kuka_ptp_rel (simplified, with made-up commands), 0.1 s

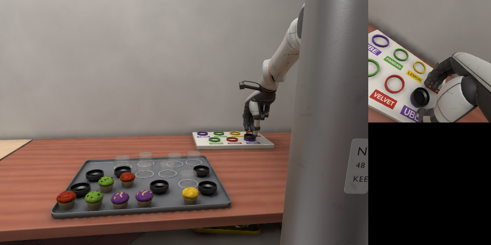R joints 5 39 70 0 38 -25, 852 -21 871, 3 0 -100, 100 7 3, 57, tips 21 27 177, 34 105 178, 9 106 178, -14 57 94, -30 56 85. Torso joints 391. Base. Camera -215 249 1143, 97 2 -22, 3 -100 0

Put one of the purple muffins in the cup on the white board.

PTP_REL {A1 -0.43, A2 -1.36, A3 2.14, A4 -0.01, A5 -0.98, A6 0.77}
GRIP(47.2)
SET_thumb({thumb_x -0.1, thumb_y 3.1, thumb_z 0.0})
SET_index({index_x 0.0, index_y -2.5, index_z 0.0})
SET_middle({middle_x 0.0, middle_y -2.5, middle_z 0.0})
